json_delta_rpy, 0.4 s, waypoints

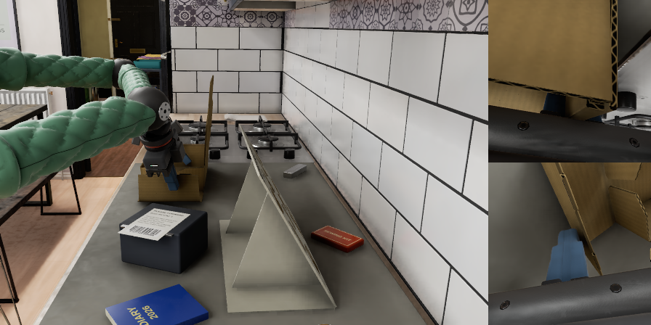R 719 -172 66, 18 39 -90, 16 89 42, 0. L 728 151 34, 59 -1 -81, 2 100 0, 9. Base. Camera 826 -1185 414, 5 96 -28, 100 -5 1

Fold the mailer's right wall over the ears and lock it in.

{"right": {"position": {"x": 9.5, "y": 5.3, "z": -9.4}, "rotation": {"roll": -2.9, "pitch": -16.2, "yaw": 1.6}}, "left": {"position": {"x": 0.0, "y": -2.1, "z": -1.5}, "rotation": {"roll": -0.1, "pitch": -0.7, "yaw": -0.2}, "grip": 0.07}, "base": {"forward": 0.3, "left": 0.0, "turn_left": 0.0}}
